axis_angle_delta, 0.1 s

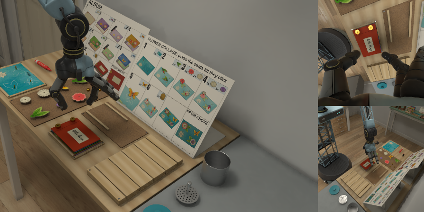R 725 -21 979, 1 0 -100, 88 -47 1, 61, tips 0 -43 176, 30 125 157, 0 42 178, -30 124 157. Base. Camera 110 -757 1666, 67 45 -59, 61 -79 10

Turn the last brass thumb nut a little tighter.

position: -2.2 -4.9 1.1; rotation: -0.12 0.99 -0.05 0.3; gripper: 7.0; thumb: 0.0 -0.5 0.0; index: 0.0 -0.1 0.0; middle: 0.0 0.4 0.0; ring: 0.0 0.0 0.0
base: 0.0 0.0 0.0
